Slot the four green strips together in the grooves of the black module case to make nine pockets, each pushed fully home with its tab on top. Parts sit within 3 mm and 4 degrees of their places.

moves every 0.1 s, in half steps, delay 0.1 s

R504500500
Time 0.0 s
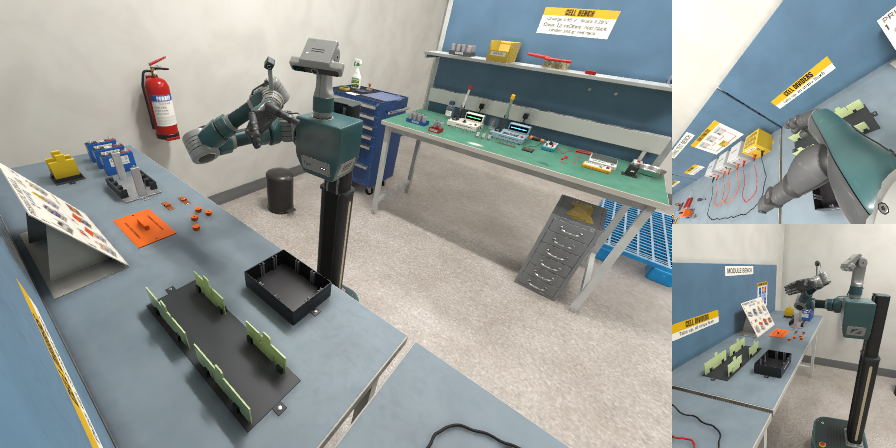C534 R466564450563519424422520441096t515488623i521606624m504606625r487607622l472604602e393601502

R504494500
R504482502e498486502
R504466502e500468502
R504452502e498456502
R504448500e500452500
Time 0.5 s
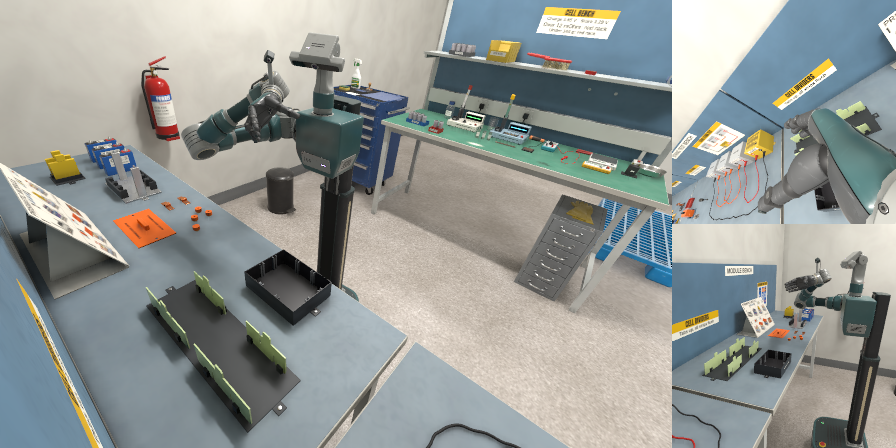C534 R466557450563519424422521441096t515488623i521606624m504606625r487607622l472604602e393594502

R504456500e500460500
R504466500e498470502
R504466502e498470502
R504466502e498470502
R504468502e498470504
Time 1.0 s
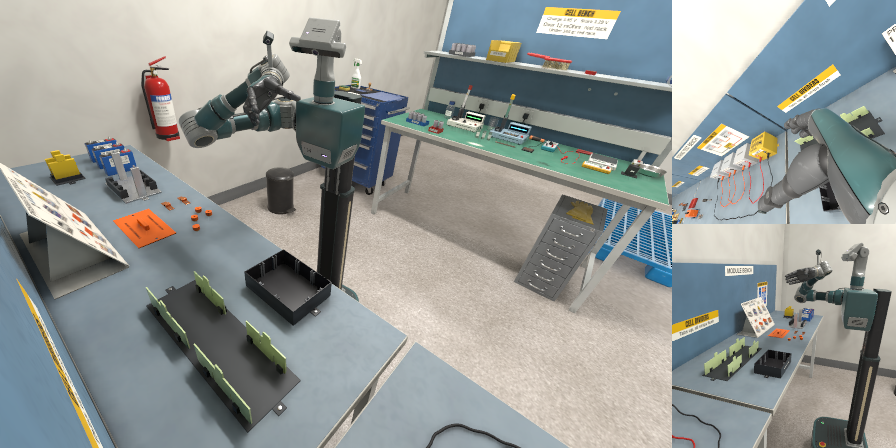C534 R466547450563519424422521441096t515488623i521606624m504606625r487607622l472604602e393584502

R504478500e496478506
hold
hold
hold
hold
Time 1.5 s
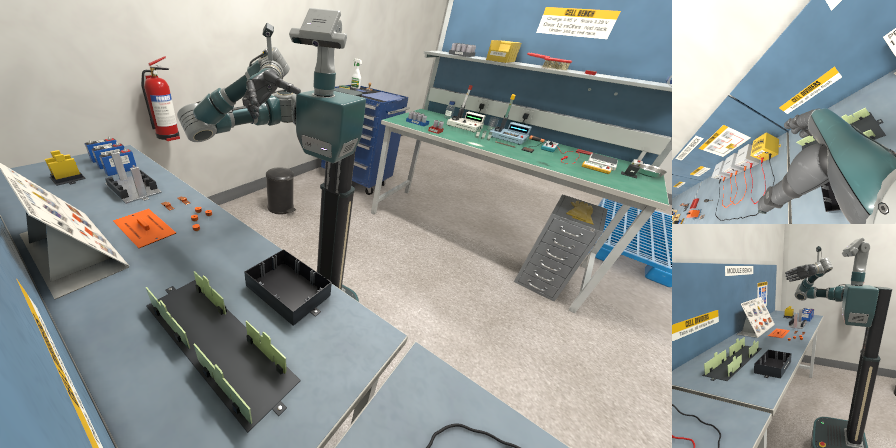C534 R466544450563519424422521441096t515488623i521606624m504606625r487607622l472604602e393581502

hold
B500501500
B500506500
B500513500
B501522500
B501529500
B501536499
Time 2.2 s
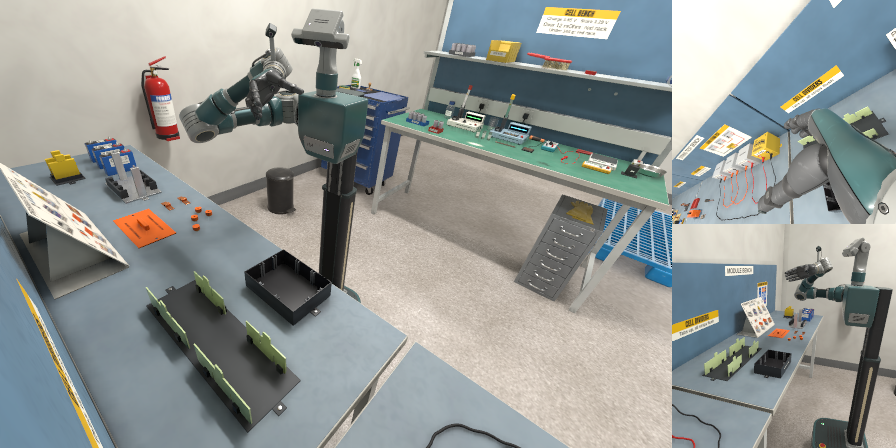C534 R471544447563519424422521441096t515488623i521606624m504606625r487607622l472604602e400581497

B501542499
B501548499
B501553500
B502558500
B502562500
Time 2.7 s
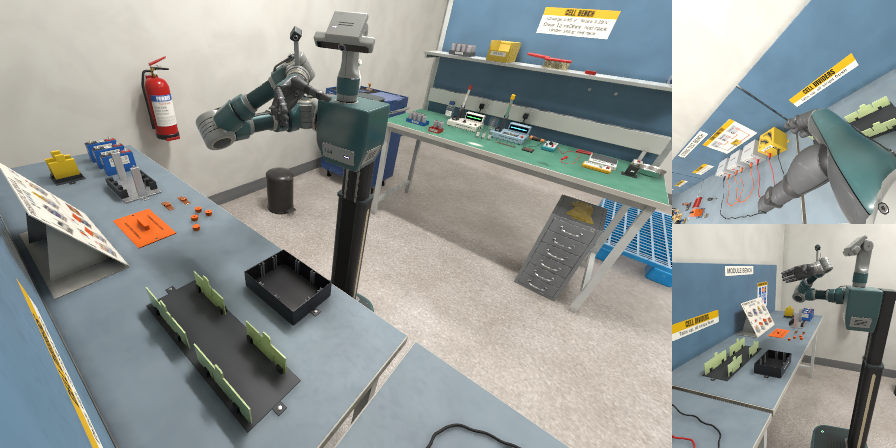C534 R494544430563519424422521441096t515488623i521606624m504606625r487607622l472604602e420581482

B502565499
B502567499
B502569499
B502571499
B502571499
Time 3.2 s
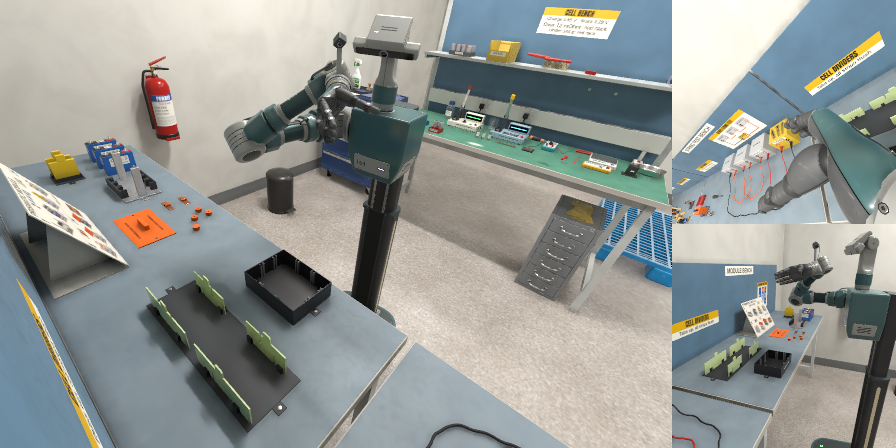C534 R519544411562519424422521441096t515488623i521606624m504606625r487607622l472604602e449581461

B502570500
B501568500
B501566499
B502563499
B502560499
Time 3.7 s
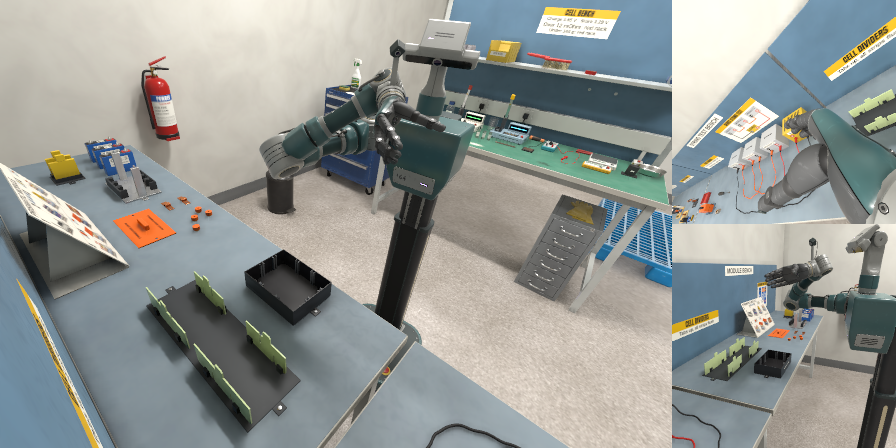C534 R549544390562519424422521441096t515488623i521606624m504606625r487607622l472604602e478581440

B502555500
B501550499
B501544500
B501538499
B501531500
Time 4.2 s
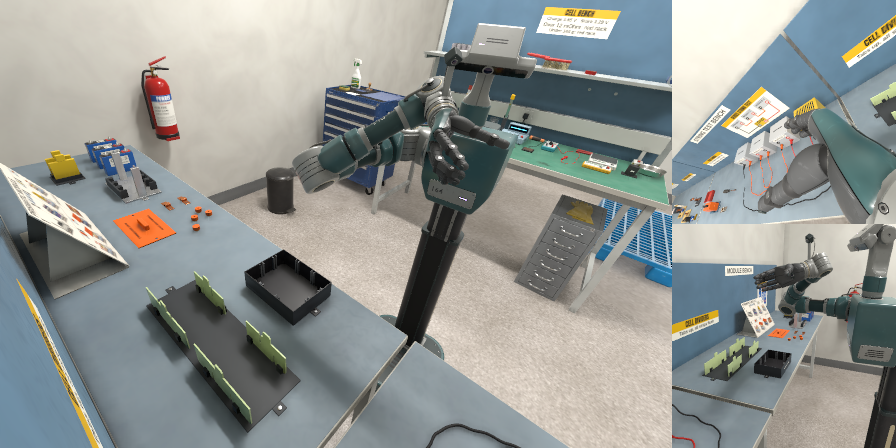C534 R571544373562519424422521441096t515488623i521606624m504606625r487607622l472604602e499581425

B501524500
B500517500
B500509500
hold
hold
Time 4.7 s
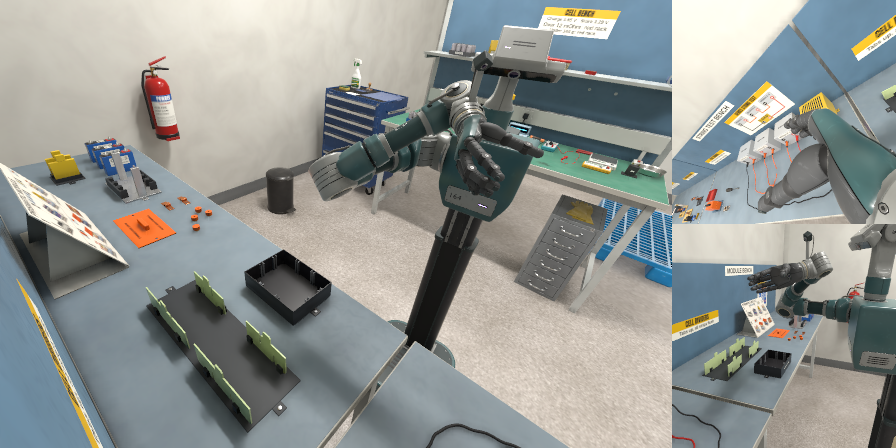C534 R579544367562519424422521441096t515488623i521606624m504606625r487607622l472604602e505581421

hold
hold
hold
hold
Ri499500500m500495500r500499500
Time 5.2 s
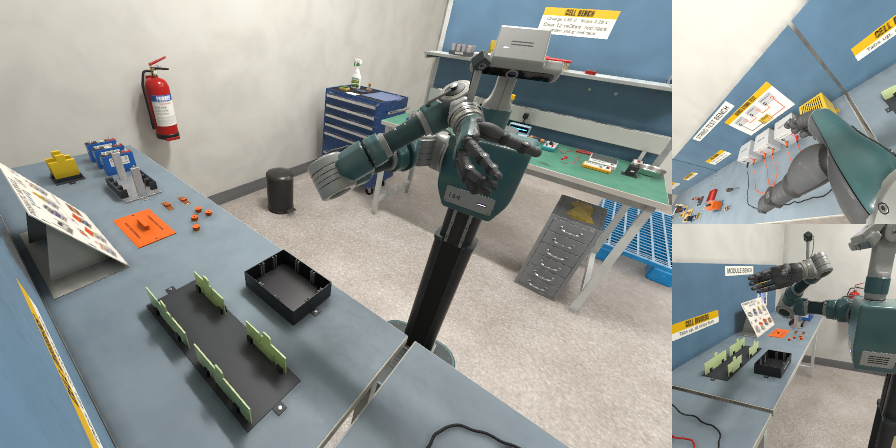C534 R578544368562519424422521441096t515488623i521606624m504606625r487607622l472604602e505581421

Ri497500500m500471496r500482501l500495503
Ri495500500m501447477r501452490l503467506
Rm502449460r502438461l507440489
Ri497500500m502470456r502458450l507444460
Rr501484463l502472455
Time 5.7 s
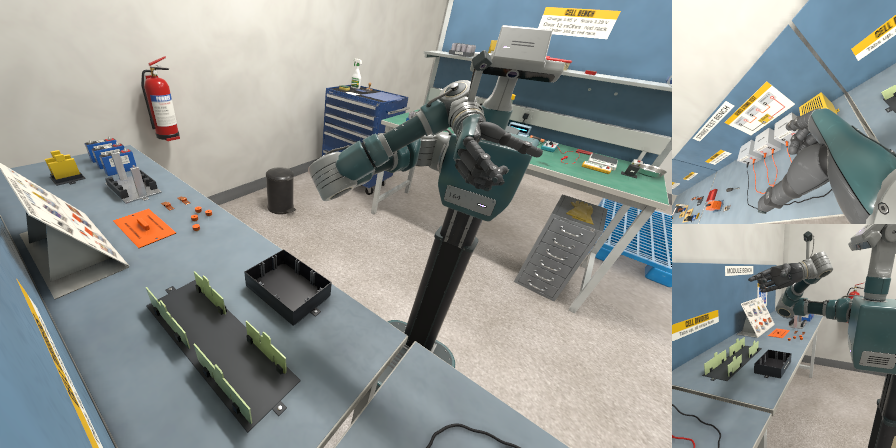C534 R578544368562519424422521441073t515488623i516604624m505548593r489546596l477553601e505581421

Rr501498482l501495473
hold
R502500502t500502501i500494502m500500499r500500495l501501495
R488508502t500507501i500488501
R474516502t500512501i500486501
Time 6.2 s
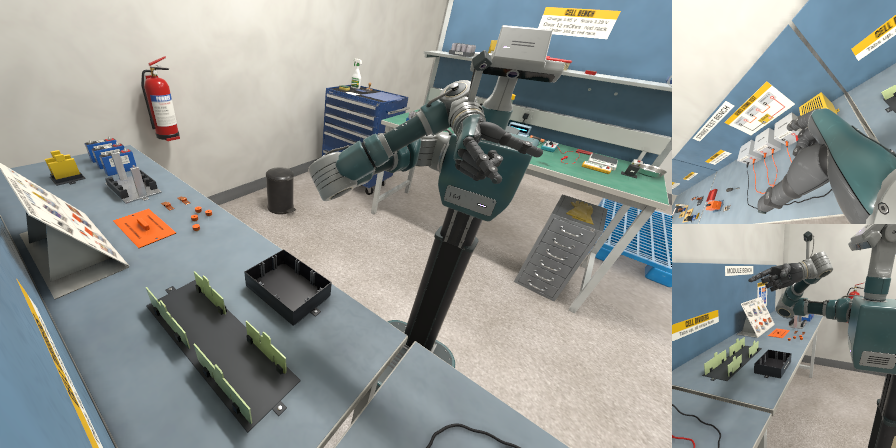C534 R577545368562519424422520441066t515490624i515598626m506544575r490540566l479539560e504582422

R476514502t500514501i500489500
Ri500490500
Ri500488500
Rt500503498i500489500
Rt500508500i500489500
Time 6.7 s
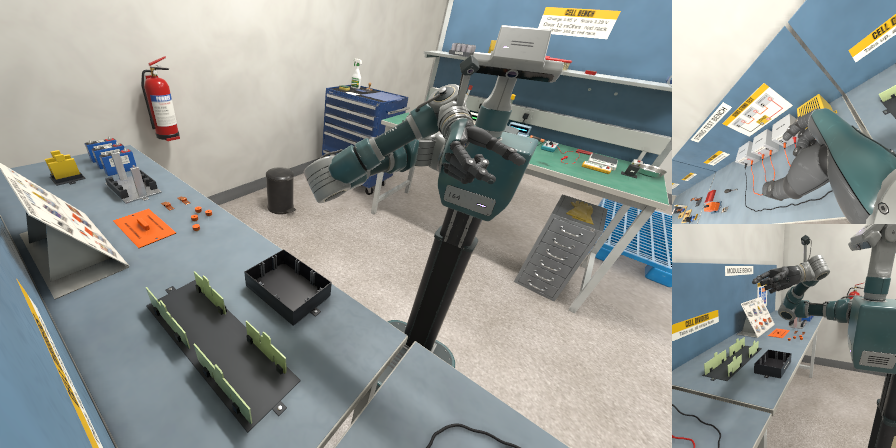C534 R574546368562519424422521441043t515504625i515581626m506544575r490540566l479539559e502585425

Rt500511500i500495500
Rt500511500i500495500
R504498504t500509500
Rt500500499i500496499
Rt500509498i501488497m500500498r500501498l500500499
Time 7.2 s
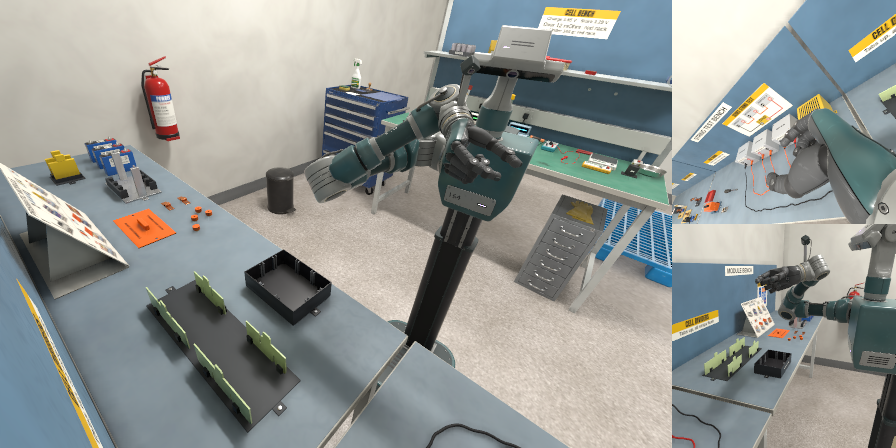C534 R574546369562519424422521441024t515518625i515571626m506544574r490540566l479539559e502585425

Rt500503500i500501500m499500500r500501500l500499500
Rt500505500i500498500m499500500l500499500
Rt500500501i499506501m500500501r500500501l500500501
R500496496500500502500
R494492486498502504500
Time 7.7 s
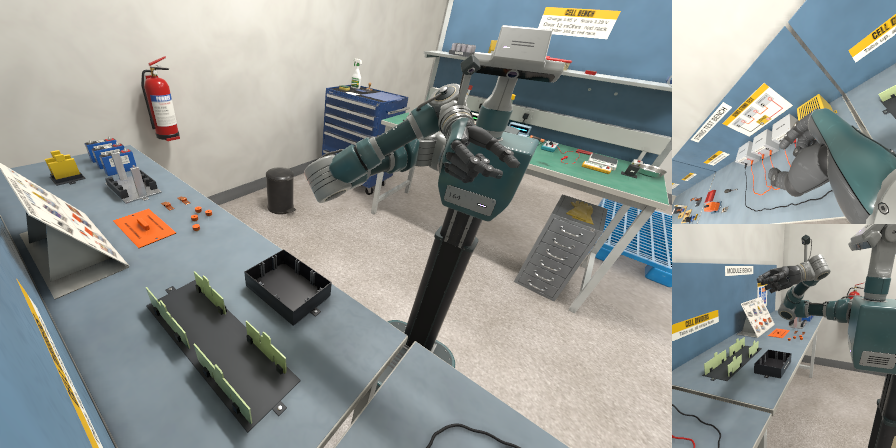C534 R574546368562519424422520441020t515522624i515570625m506543574r490540566l478539560e502585425

R484488476496504506500e502512500
R473486466494506510500e504522498
R461482459494508514500e508522496
R449482449496510518500e506520498
R437484441496512520500e508522498
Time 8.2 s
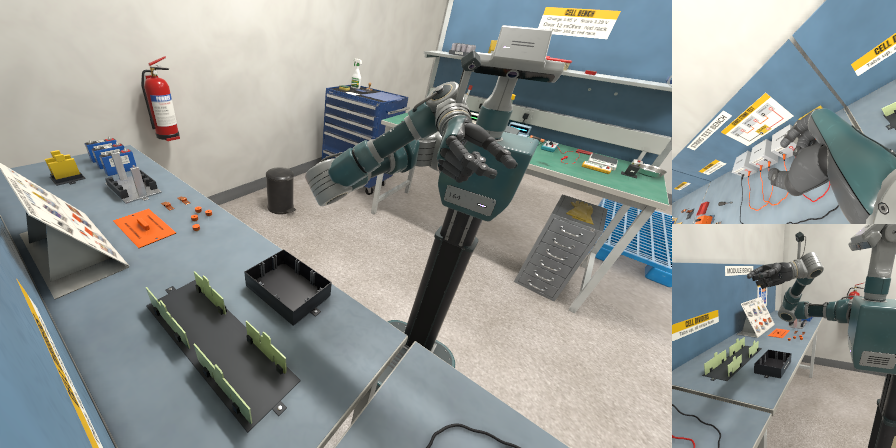C534 R566542360557521420418511444020t515522625i515571625m506543574r490540566l478539560e503588424

R423490435496516524500e506528500
R409498432501520530500e508530498
R393508430505522534500e514534496
R381522428511524538500e514538496
R369540430517526542500e514538498
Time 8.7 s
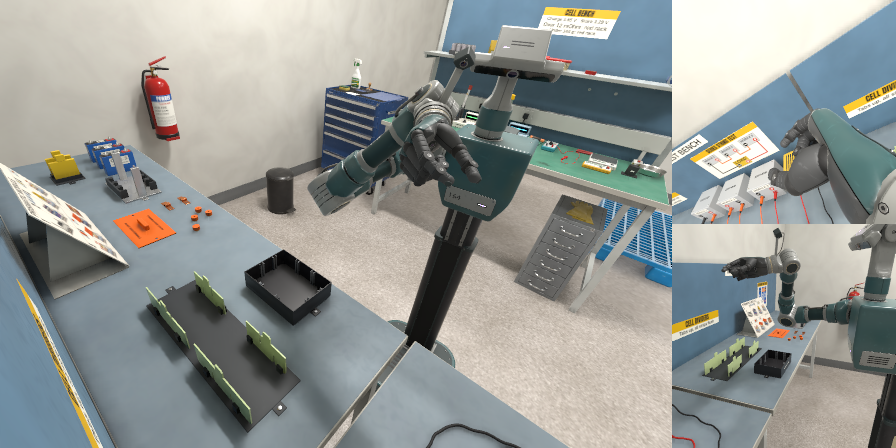C534 R540542342536535414410489458020t515522625i515571625m506543574r490540566l478539560e506596423

R359558437523528546500e516540498
R353576447533528549500e518540498
R349596457541526549500e518540500
R347610471549524549500e518540502
R330608495551524547500e512536508
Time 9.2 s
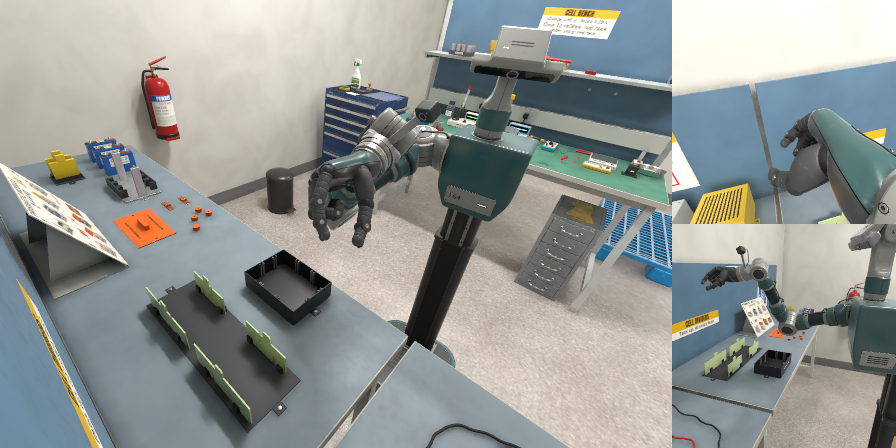C534 R499563327496566425413461470020t515522625i515571625m506543574r490540566l478539560e510606423

R308596525551522543500e502530516
R297594552551520537500e496524522
R303602570553516533500e494522522
R323610581555512531500e494522522
R346614589556510527500e494520522
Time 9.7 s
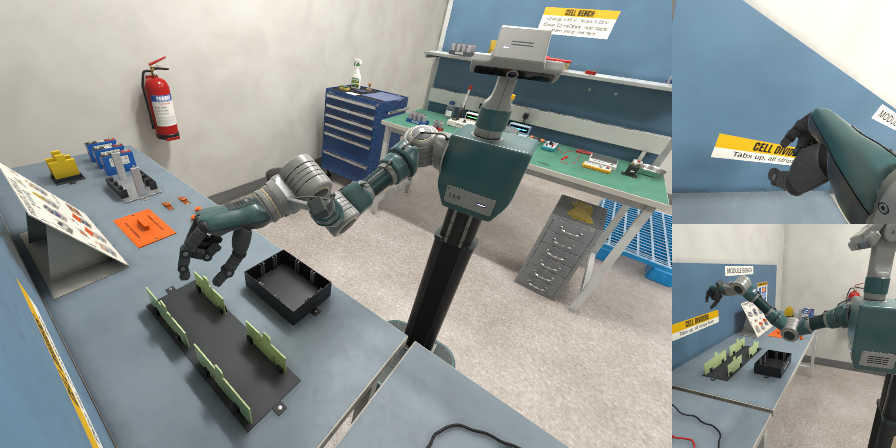C534 R447591339460585466423449461020t515522625i515571625m506543574r490540566l478539560e510613428

R368612592558506521500e496516520
R388608594556502517500e496514518
R410604590552500513500e496514518
R427594583546498509500e496510516
R443580575542498507500e498508512
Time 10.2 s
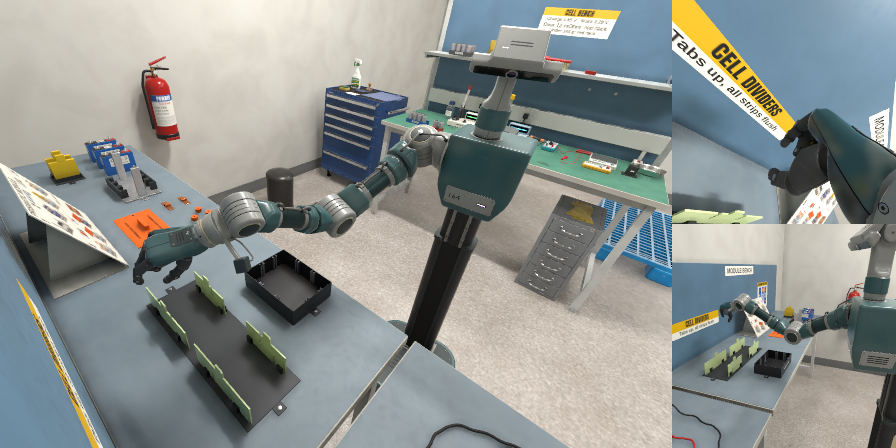C534 R415620364446584510430462440020t515522625i515571625m506543574r490540566l478539560e509617434

R459566563536496505500e498506510
R473552548528496503500e498504508
R483538536518498502500e498500504
R492522522512498502500
hold
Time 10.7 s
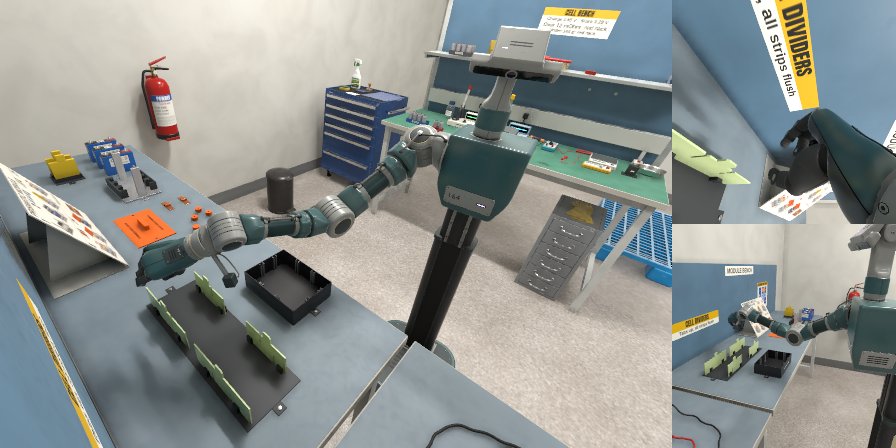C534 R405636378443577530433478429020t515522625i515571625m506543574r490540566l478539560e509619436

R502498502
hold
hold
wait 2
R506496502
hold
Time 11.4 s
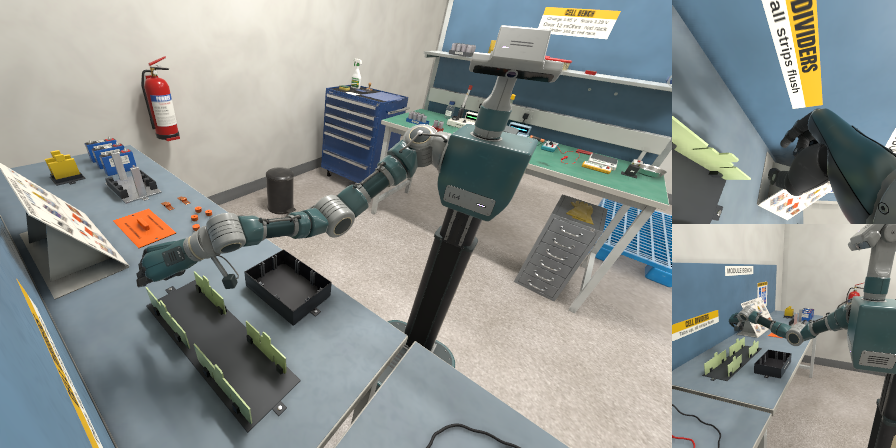C534 R405636378443576530433478429020t515522625i515571625m506543574r490540566l478539560e509619436

hold
R504496500
hold
hold
R502528500t500506500i500497500
R502558500i500496500
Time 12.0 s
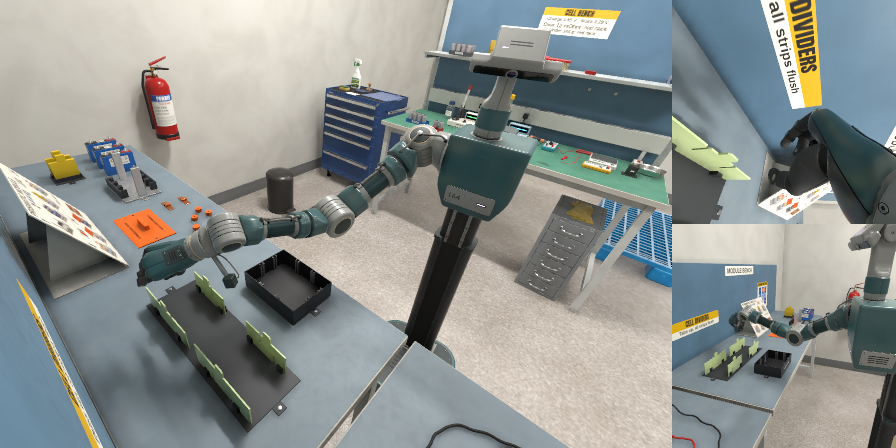C534 R405636378443576530433478429020t515522625i515571625m506543574r490540566l478539560e509619436

R502580500t500506500i500496500
R502580500498500500500t500505500i500496500
R504566500t500504500i500496500
R504544500t500504500i500496500
R504520502t499505500i500496500
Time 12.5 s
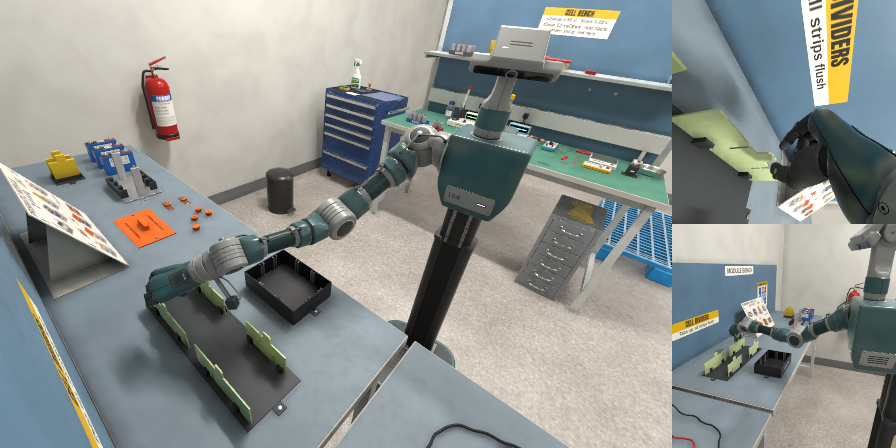C534 R404655378443577530433478430008t516531625i515565625m506543574r490540566l478539560e510621436

Rt499505500i500496500
Rt499505500i500495500
Rt500505500i500495500
R504498502t500505500i500495500
Rt500505500i500495500
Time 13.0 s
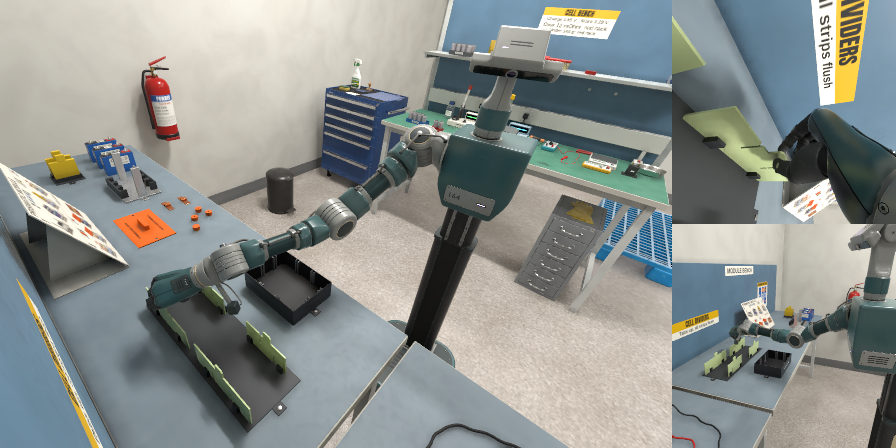C534 R404657378443577530433478430000t515539625i516558626m506543574r490540566l478539560e510621436

Ri500495500
Rt500502499i500498499
Rt502513495i502488495m500500499r500500499l501500498
Rt503524489i504478489m500500497r500500497l501500497
Rt504530485i505472485
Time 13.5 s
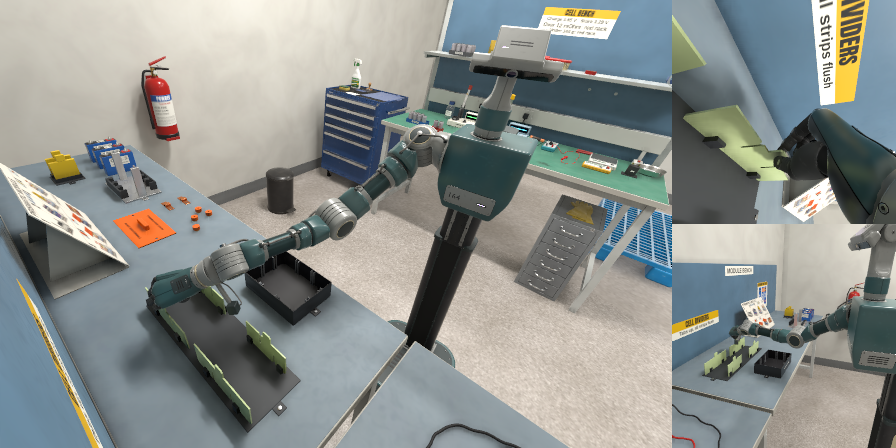C534 R404657378443577530432478430000t515542624i516555625m506544574r490540565l479539559e510621436

R504494502i505473486m500500497r500500497l501500497
R504484502t504527486m500500497r500500497
R504470502m500500497l501501498
R504446502m500500497r500500497l500500498
R510426504
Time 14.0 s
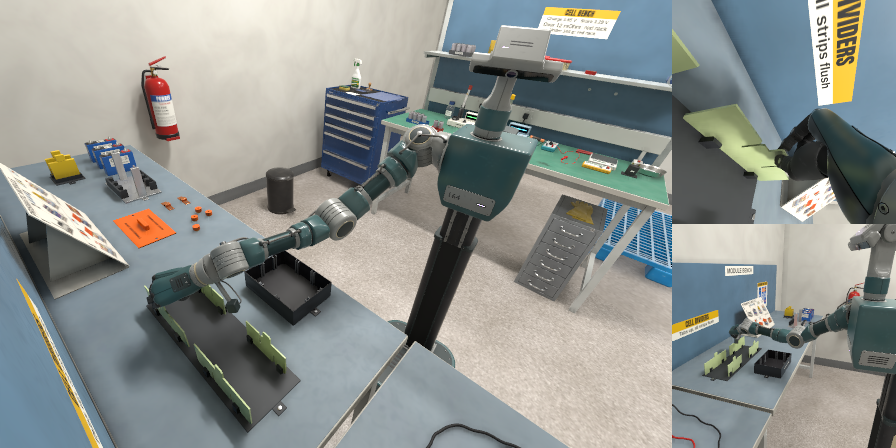C534 R405653378443577530433478430000t514543624i517554625m506544569r490540561l479540555e510622436

R524408512m500500497r500501497l500500498
R544408521502500502500
R567426535m500500497r500501498l500501498
R585452544502500502500
R595476552
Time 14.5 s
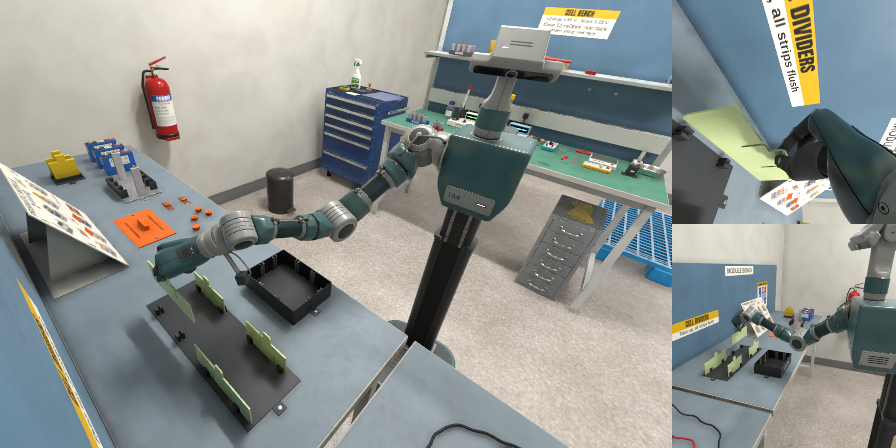C534 R415633383442576530433477429000t514543624i517554625m506544565r490541557l479540552e514631444

R599492554502502502500m500501498r500501499l500501499
R601498552
R601500552
R601500554504500500500t505527487r499501499l500501500
R601502554504500502500
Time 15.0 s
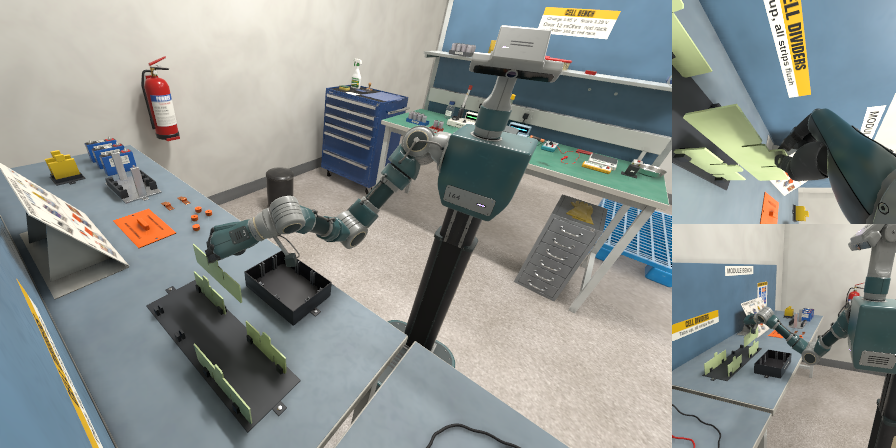C534 R441631397441575531434477429000t514543624i517554625m506545562r490542556l478541551e526646457

R601500554
R601500552502502500500
R601500552502502500500
R601502552502502502500
R599508552
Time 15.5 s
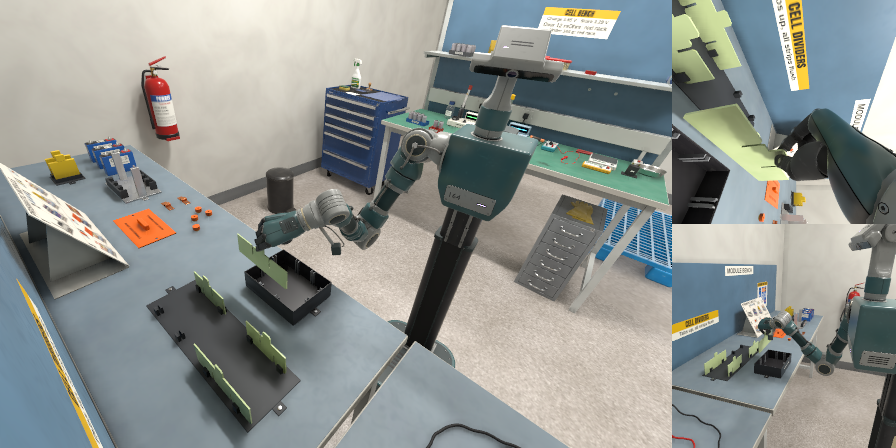C534 R467631412440573532434477428000t515543624i517554625m506545562r490543556l478542551e541655470

R591516548504502500500
R567530537
R542538521502500500500
R520528510
hold
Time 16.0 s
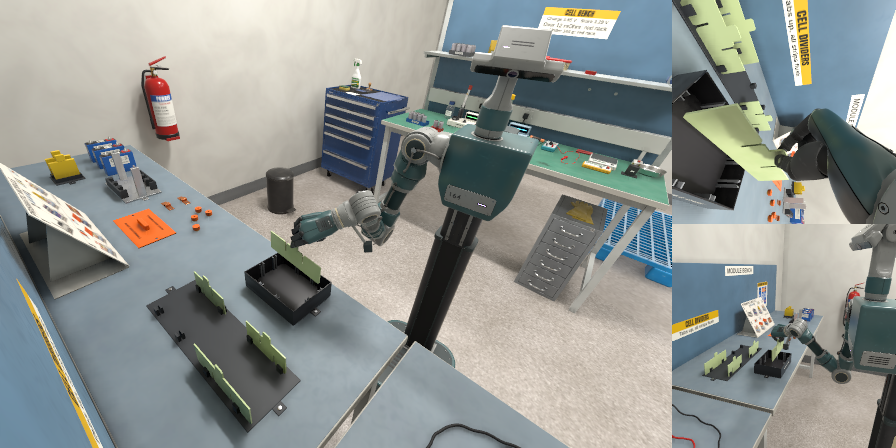C534 R484637421439572533434478428000t515543624i517554625m506545562r490543556l478542551e553658481

hold
hold
hold
Rt506527486
R502500500
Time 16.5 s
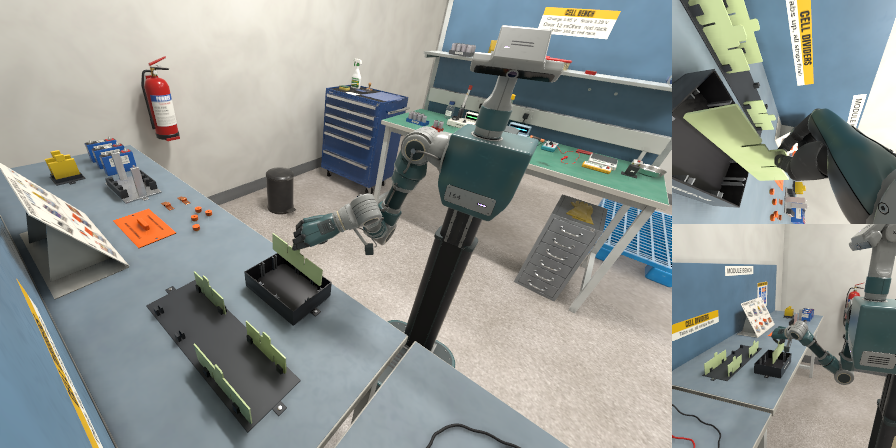C534 R484637421439572533434478428000t515543624i517554625m506545562r490543556l478542551e553658481

hold
R502500500
hold
R504500500
hold
R504502502500500502500
